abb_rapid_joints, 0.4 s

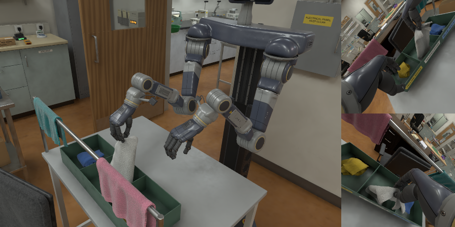R joints -26 43 23 82 -18 -85 -1, 609 -114 230, -1 0 -100, 100 0 -1, 3, tips 12 35 125, 23 53 126, 3 54 126, -13 48 122, -27 49 109. L joints 4 27 -13 106 16 -91 -9, 517 106 243, 8 -4 -100, -90 42 -9, 43, tips 15 -18 124, 21 -76 125, 4 -76 125, -13 -76 122, -27 -78 109. Torso joints 678. Base. Camera 1069 623 794, -62 -63 -46, -73 68 4
T_ROB_R: MoveAbsJ [-26.1,42.9,23.1,82.3,-17.5,-84.6,-1.1], vmax, fine, tool0;
T_ROB_R: g_MoveTo 3.1;
T_ROB_R: Set_thumb [12.4,35.4,124.9];
T_ROB_R: Set_index [22.6,52.8,126.0];
T_ROB_R: Set_middle [3.5,54.2,126.4];
T_ROB_R: Set_ring [-13.0,47.8,121.8];
T_ROB_R: Set_little [-27.5,49.3,109.3];
T_ROB_L: MoveAbsJ [4.2,27.3,-13.0,106.3,16.0,-91.1,-8.8], vmax, fine, tool0;
T_ROB_L: g_MoveTo 43.1;
T_ROB_L: Set_thumb [14.7,-17.9,124.0];
T_ROB_L: Set_index [20.8,-76.0,125.4];
T_ROB_L: Set_middle [3.9,-76.0,125.3];
T_ROB_L: Set_ring [-13.0,-75.9,121.5];
T_ROB_L: Set_little [-27.4,-78.1,109.3];
Set_torso [677.8];
Set_base [0.0,0.0,0.0];

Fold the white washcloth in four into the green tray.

T_ROB_R: MoveAbsJ [-23.9,46.1,22.8,73.6,-17.7,-79.1,-0.7], vmax, fine, tool0;
T_ROB_R: g_MoveTo 0.0;
T_ROB_R: Set_thumb [17.5,60.7,114.8];
T_ROB_R: Set_index [19.5,39.7,120.9];
T_ROB_R: Set_middle [4.3,45.5,122.3];
T_ROB_R: Set_ring [-12.8,47.9,121.4];
T_ROB_R: Set_little [-27.6,49.2,109.3];
T_ROB_L: g_MoveTo 43.4;
T_ROB_L: Set_thumb [14.9,-17.7,124.0];
T_ROB_L: Set_middle [3.9,-76.1,125.2];
T_ROB_L: Set_little [-27.5,-78.2,109.3];
Set_base [-0.1,0.0,0.0];
